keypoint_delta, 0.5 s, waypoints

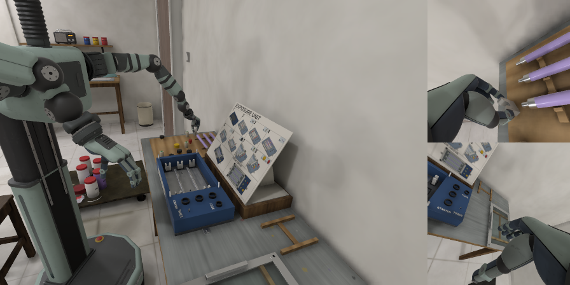R -223 317 465, 0 100 0, 99 0 -16, 81, tips 13 -8 104, 18 87 105, 3 87 105, -11 87 102. L -100 531 1354, 0 100 0, -60 0 -80, 13, tips 12 -20 105, 12 -55 106, 5 -36 62, -8 -34 56. Base. Camera 1376, 2 42 91, 100 -4 0

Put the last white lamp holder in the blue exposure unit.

R500500500500500500500500500t500500500i500500500m500501500r500500500 L500471500507500511491500490t501486497i502513496m500500495r500500496 B500500500
